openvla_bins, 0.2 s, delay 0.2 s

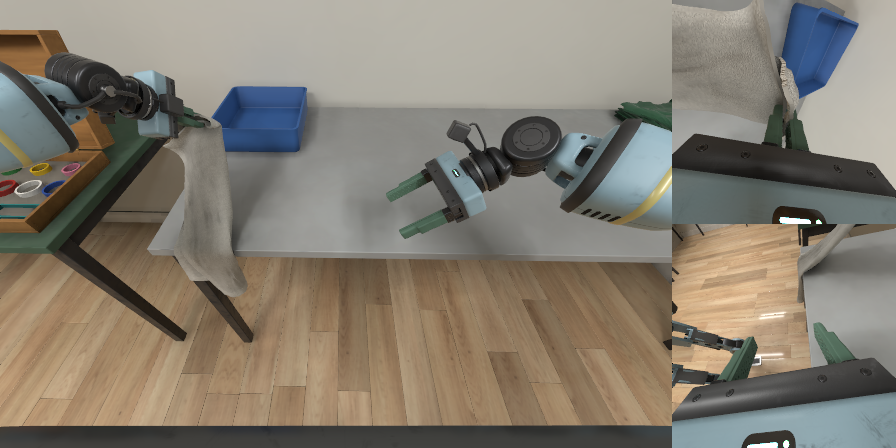R 115 -21 463, -82 44 36, -12 -75 65, 80. L -319 -236 590, 26 -12 96, 0 -99 -12, 6. Base. Head 0 49. Camera 517, 0 -66 -75

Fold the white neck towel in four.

128 128 128 128 128 128 185 128 123 129 131 128 128 16 128 128 128 128 128
